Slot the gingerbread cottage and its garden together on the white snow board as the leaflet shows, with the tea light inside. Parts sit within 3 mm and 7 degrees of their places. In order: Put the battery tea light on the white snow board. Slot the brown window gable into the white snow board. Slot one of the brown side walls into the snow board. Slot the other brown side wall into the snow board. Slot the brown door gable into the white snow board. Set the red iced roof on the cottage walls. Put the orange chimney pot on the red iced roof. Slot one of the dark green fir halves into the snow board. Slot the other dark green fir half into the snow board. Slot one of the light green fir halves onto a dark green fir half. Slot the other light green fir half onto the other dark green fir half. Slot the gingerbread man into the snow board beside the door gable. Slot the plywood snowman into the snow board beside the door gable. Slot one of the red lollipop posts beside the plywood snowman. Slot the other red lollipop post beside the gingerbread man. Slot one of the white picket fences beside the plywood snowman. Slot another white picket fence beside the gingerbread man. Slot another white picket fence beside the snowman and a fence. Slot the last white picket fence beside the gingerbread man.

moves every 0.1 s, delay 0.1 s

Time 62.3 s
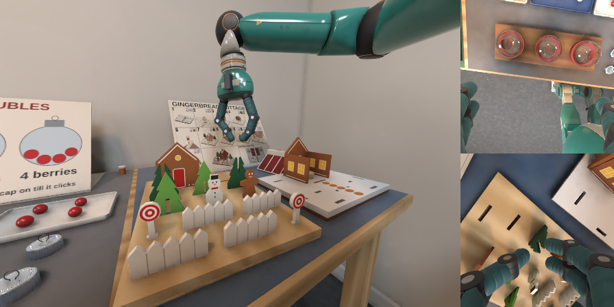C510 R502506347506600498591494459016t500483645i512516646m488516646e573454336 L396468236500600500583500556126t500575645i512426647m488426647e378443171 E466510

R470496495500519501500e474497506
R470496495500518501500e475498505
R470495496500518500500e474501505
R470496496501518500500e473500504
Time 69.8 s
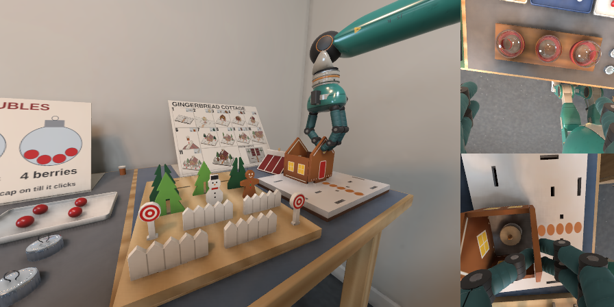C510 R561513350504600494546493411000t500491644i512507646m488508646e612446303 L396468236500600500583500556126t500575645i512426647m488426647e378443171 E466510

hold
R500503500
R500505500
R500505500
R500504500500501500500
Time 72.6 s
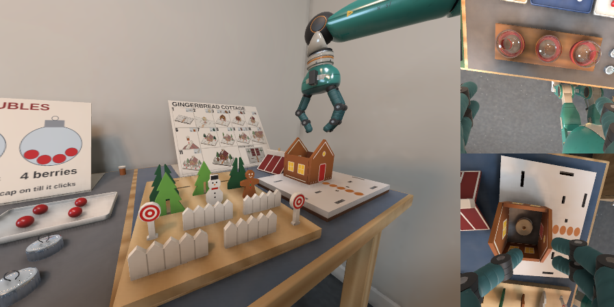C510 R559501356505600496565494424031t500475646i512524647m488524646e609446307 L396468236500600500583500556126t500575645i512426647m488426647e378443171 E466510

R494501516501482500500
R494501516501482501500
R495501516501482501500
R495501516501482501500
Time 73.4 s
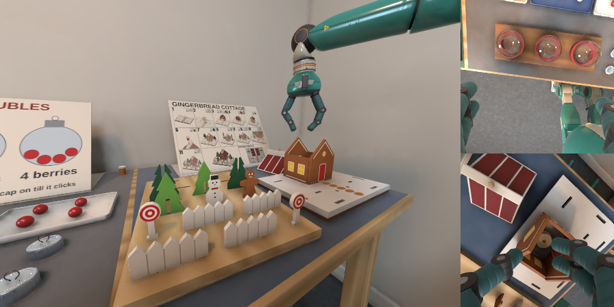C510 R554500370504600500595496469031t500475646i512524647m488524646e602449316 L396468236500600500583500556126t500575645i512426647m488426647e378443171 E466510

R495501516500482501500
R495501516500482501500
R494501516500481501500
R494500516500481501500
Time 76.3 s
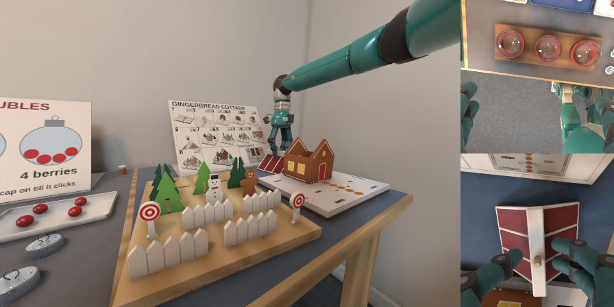C510 R546524394499600500579501561031t500475646i512524647m488524646e585458331 L396468236500600500583500556126t500575645i512426647m488426647e378443171 E466510

hold
Rt500506500i500495500m500495500
hold
Rt500506500i500495500
Rt500506500i500495500m500495500
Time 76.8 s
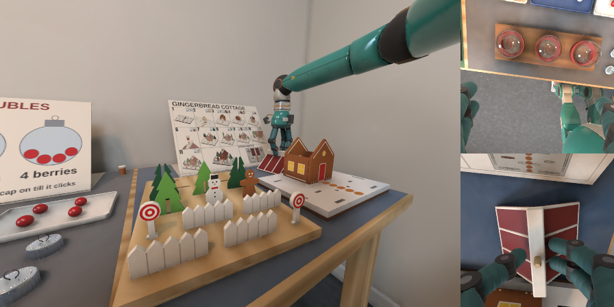C510 R546524394499600500579501561023t500480646i512520647m488520646e585458331 L396468236500600500583500556126t500575645i512426647m488426647e378443171 E466510

Rt500506500i500495500m500495500
Rt500506500i500495500
Rt500503500i500495500m500495500
Rt500502499i500499499m500499500
Rt500513494i500491496m500492497
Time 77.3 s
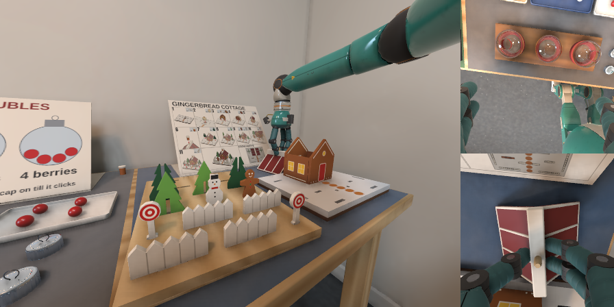C510 R546524394499600500579501561013t500485646i512515647m488516647e585458331 L396468236500600500583500556126t500575645i512426647m488426647e378443171 E466510

Rt500523488i500483492m500484493
Rt500529483i500477490m500478490
hold
R500497500i500477490
R500491500
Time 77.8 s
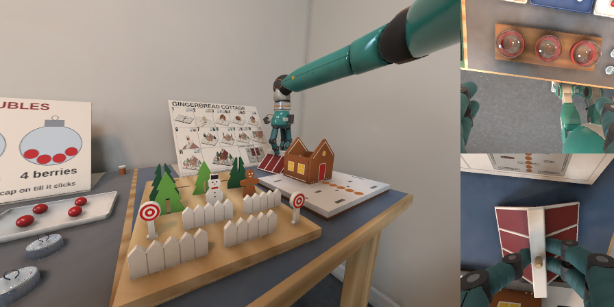C510 R546524394499600500579501561010t500488645i512514646m488515646e585458331 L396468236500600500583500556126t500575645i512426647m488426647e378443171 E466510

R500483500m500478490
R500475499
R501466497
R502458493
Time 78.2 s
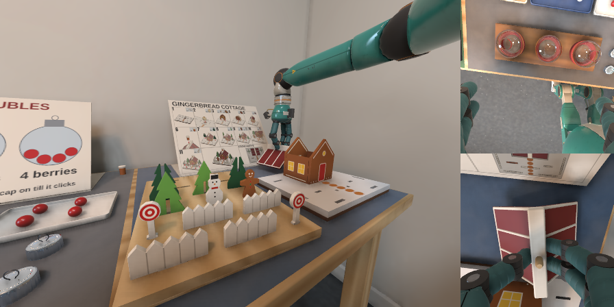C510 R546517394498600500579501561009t500488645i512515646m488515646e585457331 L396468236500600500583500556126t500575645i512426647m488426647e378443171 E466510

R504455488500502500500
R505455481500503500500
R507461473500504500500
R510470465500505500500
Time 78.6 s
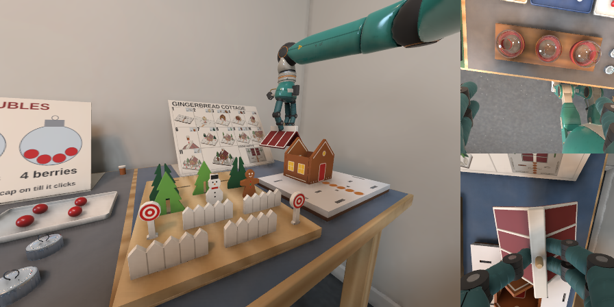C510 R548499389498600500580501559009t500488645i512515646m488515646e589452327 L396468236500600500583500556126t500575645i512426647m488426647e378443171 E466510

R512481458499506500500
R513491454499506500500
R513501456499506500500
R511509462499506500500
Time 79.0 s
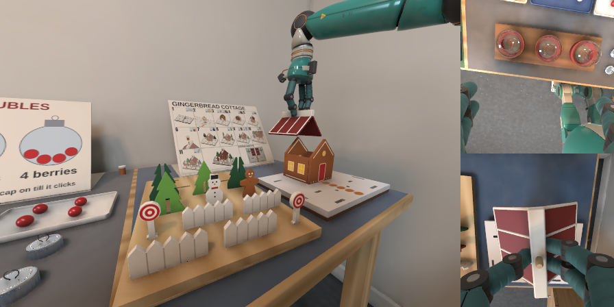C510 R552490372498600501585501552009t500488645i512515646m488515646e601448317 L396468236500600500583500556126t500575645i512426647m488426647e378443171 E466510

R507514472499504500500
R504517484499502500500t500526485i500477489e510501488
R502516493e505503495
R501513498
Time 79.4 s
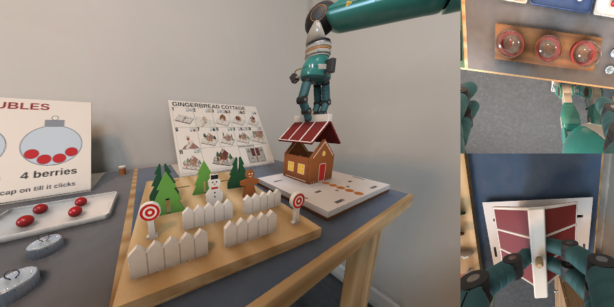C510 R556495359498600500588501547009t500488645i512515646m488515646e609447307 L396468236500600500583500556126t500575645i512426647m488426647e378443171 E466510

R500508500
R500503500
hold
hold
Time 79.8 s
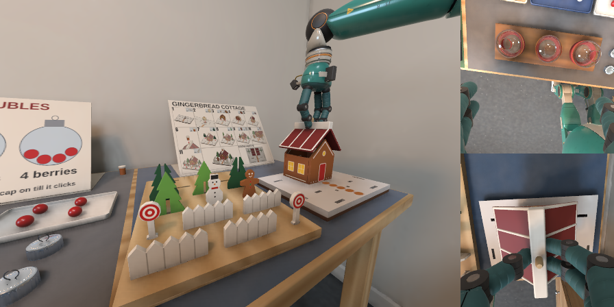C510 R556499359498600500588502547009t500488645i512515646m488515646e610447307 L396468236500600500583500556126t500575645i512426647m488426647e378443171 E466510

R500500500
R499500500501500499500
R499501500501501498500
R499501500501501498500
R499502499501500498500
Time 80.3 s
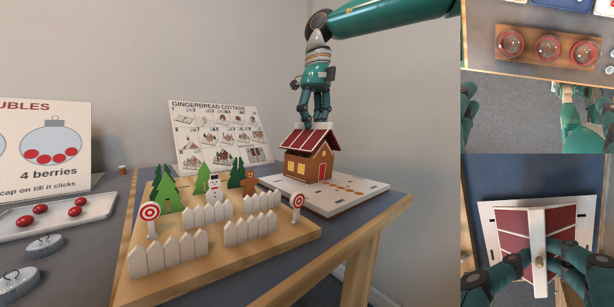C510 R556499359500600501589500546009t500488645i512515646m488515646e610447307 L396468236500600500583500556126t500575645i512426647m488426647e378443171 E466510

R499503499501500498500
R500505500
R500506500
R500507500
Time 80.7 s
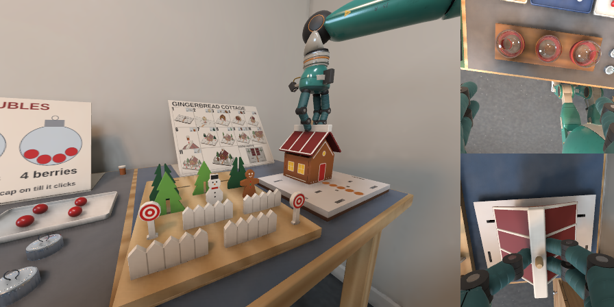C510 R556501359502600502589497546009t500488645i512515646m488515646e609447307 L396468236500600500583500556126t500575645i512426647m488426647e378443171 E466510

R500507500
Rt500526486m500477489
hold
hold
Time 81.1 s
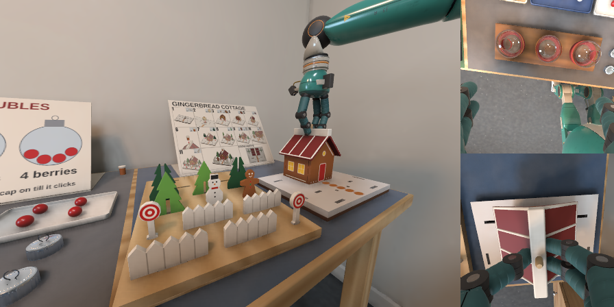C510 R556503359502600502589497546009t500488645i512515646m488515646e609447307 L396468236500600500583500556126t500575645i512426647m488426647e378443171 E466510

R500502500
R500504500
R500505500
R500504500
hold
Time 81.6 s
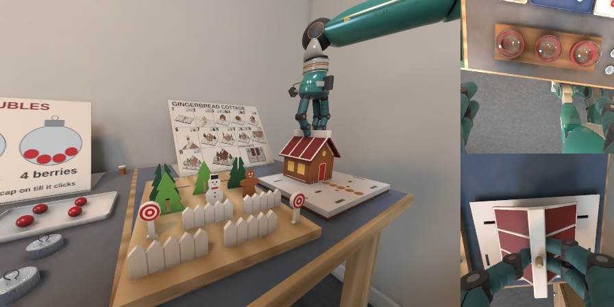C510 R556505359502600502589498546009t500488645i512515646m488515646e609447307 L396468236500600500583500556126t500575645i512426647m488426647e378443171 E466510

R500502500
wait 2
Rt500514494i500488495m500488495
Rt500501500i500499500m500499500
Rt500499500i500501500m500501500
Rt500497500i500502500m500502500
Rt500497500i500503500m500503500
Rt500491500i500508500m500508500
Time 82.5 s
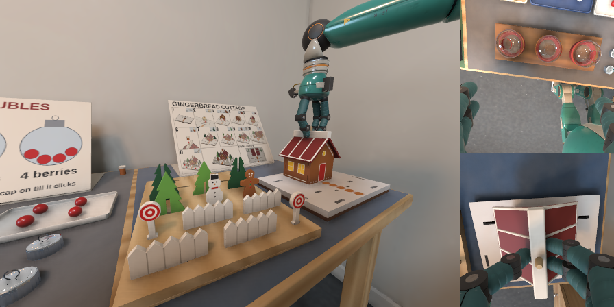C510 R556505359502600502589498546014t500485645i512517647m488517647e609447307 L396468236500600500583500556126t500575645i512426647m488426647e378443171 E466510

Rt500491500
Ri500505500m500504500
hold
hold
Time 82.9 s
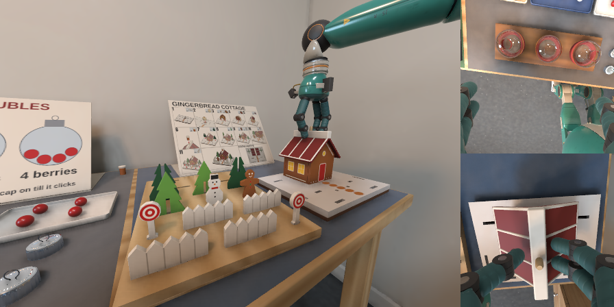C510 R556505359502600502589498546030t500476645i512524647m488524647e609447307 L396468236500600500583500556126t500575645i512426647m488426647e378443171 E466510

R500497500t500499500
R500493500
R500486500
R500479500
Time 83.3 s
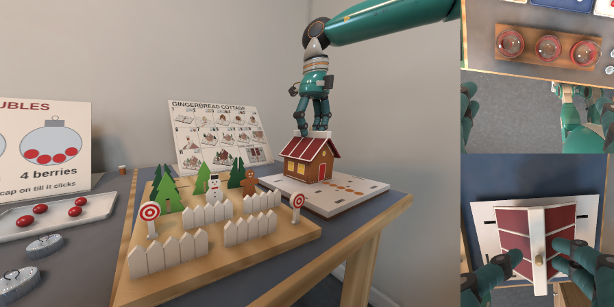C510 R556503359502600502589497546032t500475645i512524647m488524647e609447307 L396468236500600500583500556126t500575645i512426647m488426647e378443171 E466510

R500476500
R500476500
R500481500
R500487500
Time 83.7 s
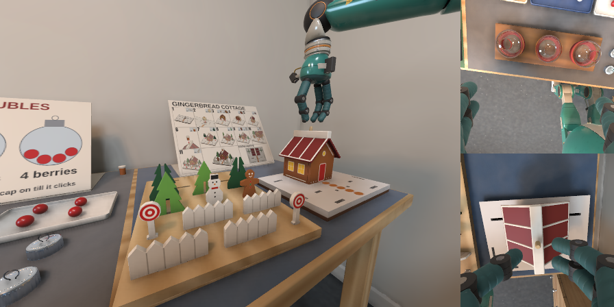C510 R556493359502600502589498546032t500475645i512524647m488524647e609447308 L396468236500600500583500556126t500575645i512426647m488426647e378443171 E466510

R500492500
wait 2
R500500500
hold
B500500503
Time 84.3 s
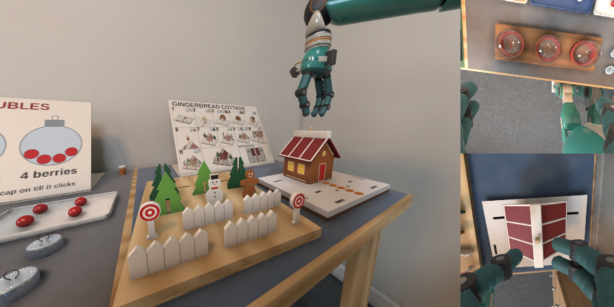C510 R556490359502600502589498546032t500475645i512524647m488524647e608447308 L396468236500600500583500556126t500575645i512426647m488426647e378443171 E466510

B501502512
B502504526
B504506540
B506508551
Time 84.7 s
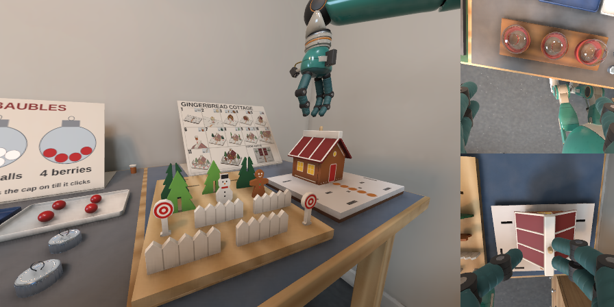C510 R551493357502600502588498547032t500475645i512524647m488524647e606449306 L392471234500600500583500556126t500575645i512426647m488426647e374446171 E466510

B507510560
B507511568
B507512573
B507513575
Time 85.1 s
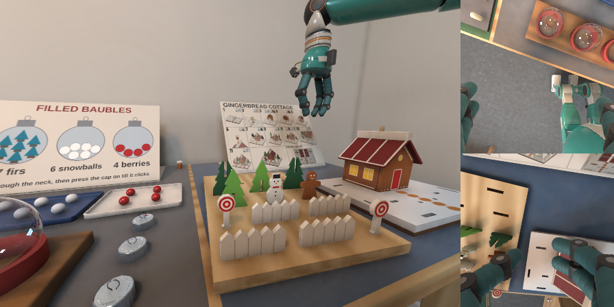C510 R554489360502600502587498549032t500475645i512524647m488524647e612446308 L398467233500600500581500558126t500575645i512426647m488426647e381442171 E466510

B507512575
B507512572
B507511567
B506509558
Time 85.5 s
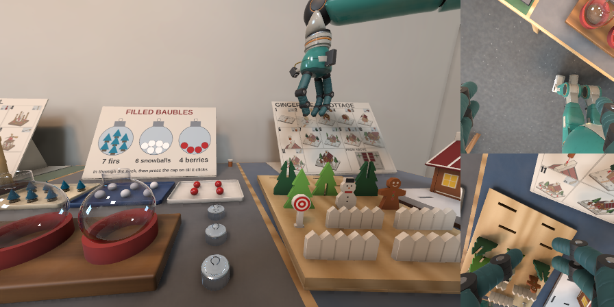C510 R552493362502600502588498547032t500475645i512524647m488524647e609449310 L394470236500600500582500557126t500575645i512426647m488426647e377446175 E466510

B505507548
B503506537
B502504524
B501502510
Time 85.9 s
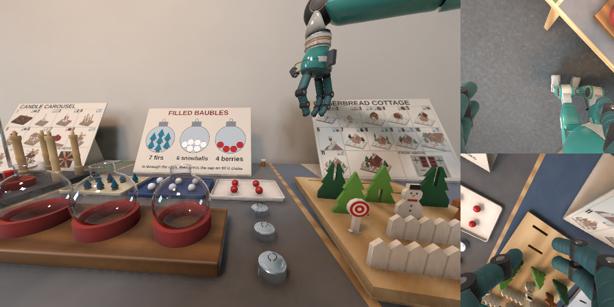C510 R553490360502600502588497548032t500475645i512524647m488524647e608446310 L396468235500600500582500557126t500575645i512426647m488426647e379443171 E466510

hold
hold
hold
hold
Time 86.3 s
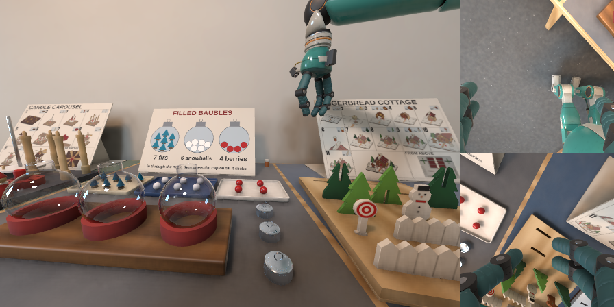C510 R555490360502600502588497547032t500475645i512524647m488524647e608447310 L396468236500600500583500556126t500575645i512426647m488426647e379443171 E466510

hold
R500494500t500496500i500504500m500504500
R500488501500501500500
R499484503500504500500
R498484504499508500500m500502500
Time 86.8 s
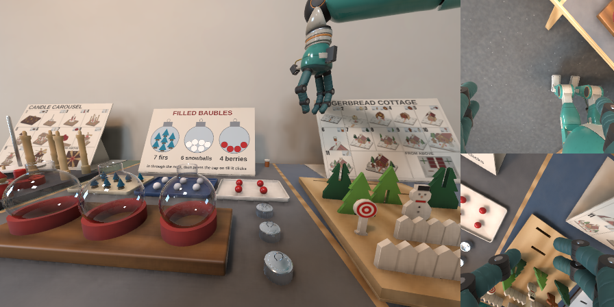C510 R555488360502600502589498546037t500472645i512527647m488526647e608446310 L396468236500600500583500556126t500575645i512426647m488426647e379443171 E466510

R497488506499511499500
R497493509499513499500
R497499510499516499500
R496503511498518499500
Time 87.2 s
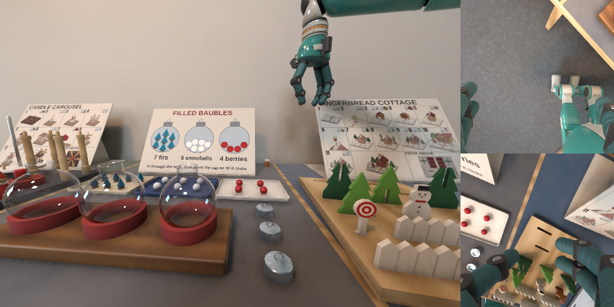C510 R554482363502600500595498532040t500471645i512528647m488528647e604446314 L396468236500600500583500556126t500575645i512426647m488426647e379443171 E466510

R496506511498518500500
R496508511498518500500
R497509511498518500500
R496509511499518500500
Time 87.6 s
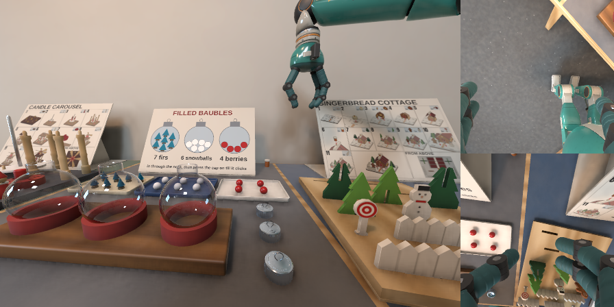C510 R552484367502600497600498506040t500471645i512528647m488528647e601447318 L396468236500600500583500556126t500575645i512426647m488426647e379443171 E466510

R496509511499519500500
R496508512499519500500
R497508512498518500500
R496508511498518500500
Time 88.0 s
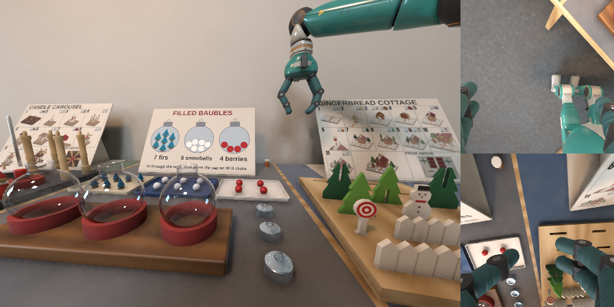C510 R551488372501600494597498478040t500471645i512528647m488528647e597448322 L396468236500600500583500556126t500575645i512426647m488426647e379443171 E466510

R496509511499519501500
R496508511499518501500
R497508511499518501500
R496509511499518501500
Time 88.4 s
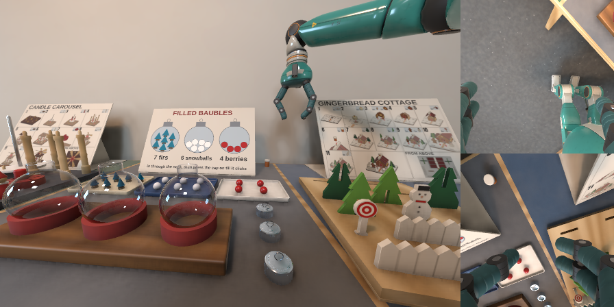C510 R549492377498600491588498452040t500471645i512528647m488528647e594450325 L396468236500600500583500556126t500575645i512426647m488426647e379443171 E466510

R496509511499519501500
R496508511499519501500
R497508511499518501500
R497509511499518501500e494501505
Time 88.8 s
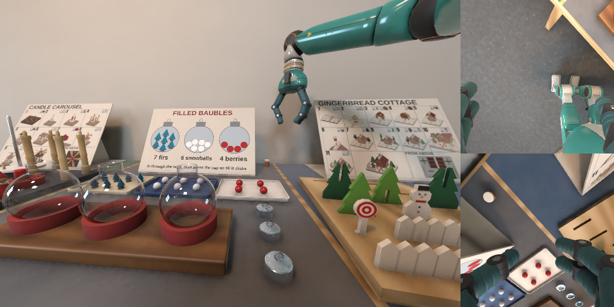C510 R547495382494599491571498430040t500471645i512528647m488528647e592451327 L396468236500600500583500556126t500575645i512426647m488426647e379443171 E466510

R497509511499518501500e495499503
R496508511499518502500
R496508511499518502500
R496508511500519501500
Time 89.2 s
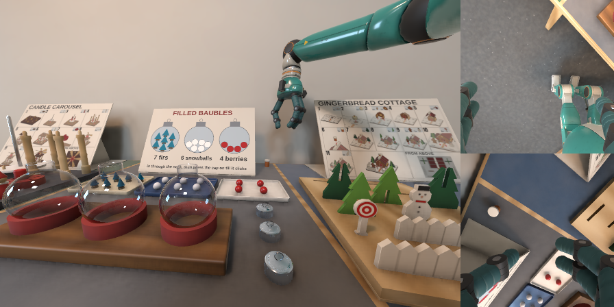C510 R545499387489599491549498413040t500471645i512528647m488528647e590452329 L396468236500600500583500556126t500575645i512426647m488426647e379443171 E466510

R497508511500519501500
R497508511500518502500
R496509511500518502500
R496509510500518502500
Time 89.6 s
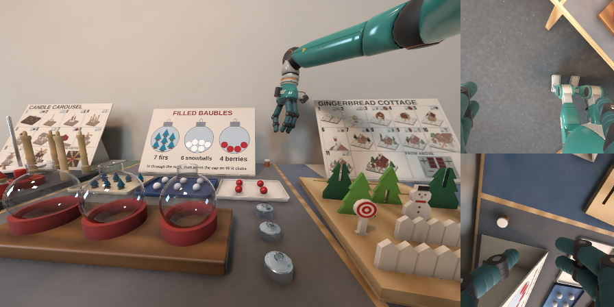C510 R544503392484599494524498403040t500471645i512528647m488528647e588453330 L396468236500600500583500556126t500575645i512426647m488426647e379443171 E466510

R496508510500518502500
R496508511500519502500
R497508511500519502500
R497509511500518502500
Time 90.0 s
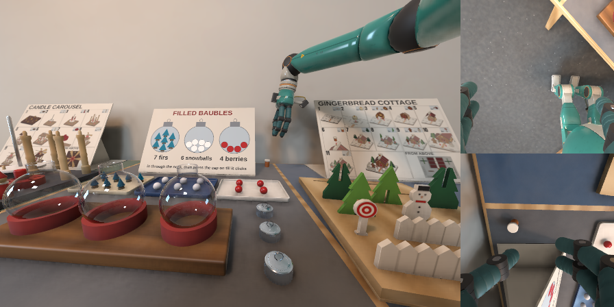C510 R542506396480598499496498400040t500471645i512528647m488528647e587455331 L396468236500600500583500556126t500575645i512426647m488426647e379443171 E466510

R496509510500518502500
R496508510501518501500
R496508510501518501500
R496509510501518502500
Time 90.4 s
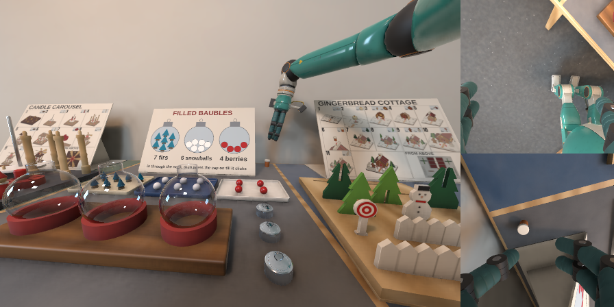C510 R540510401478597505469498405040t500471645i512528647m488528647e586456332 L396468236500600500583500556126t500575645i512426647m488426647e379443171 E466510

R497512511501518502500
R497515510501518501500
R496520509501516501500
R496523507501513501500
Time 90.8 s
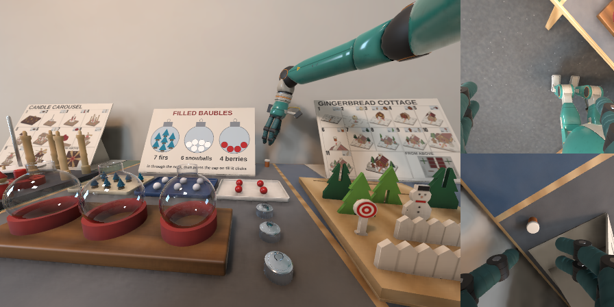C510 R539515406478597512444498417040t500471645i512528647m488528647e585457332 L396468236500600500583500556126t500575645i512426647m488426647e379443171 E466510

R498523505501509501500
R500521503500505501500
R500517502500502500500e497501501
R500512501e499501500
